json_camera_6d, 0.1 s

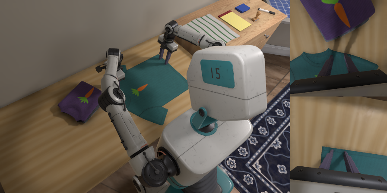R 122 -241 1428, -11 58 81, 63 67 -39, 44. L -178 -54 1259, -10 57 81, -63 -67 39, 44. Base. Camera 1027, 10 -57 -81
{"right": {"position": [0.122, -0.241, 1.428], "rotation": [0.766, -0.472, 0.436, 0.634, 0.667, -0.392], "gripper": 0.044}, "left": {"position": [-0.178, -0.054, 1.259], "rotation": [-0.770, 0.472, -0.430, -0.630, -0.669, 0.394], "gripper": 0.044}, "base": [0.000, 0.000, 0.000]}

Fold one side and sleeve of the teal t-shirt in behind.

{"right": {"position": [0.121, -0.240, 1.430], "rotation": [0.766, -0.472, 0.436, 0.633, 0.667, -0.392], "gripper": 0.044}, "left": {"position": [-0.178, -0.053, 1.261], "rotation": [-0.770, 0.472, -0.430, -0.630, -0.669, 0.394], "gripper": 0.044}, "base": [0.000, 0.000, 0.000]}
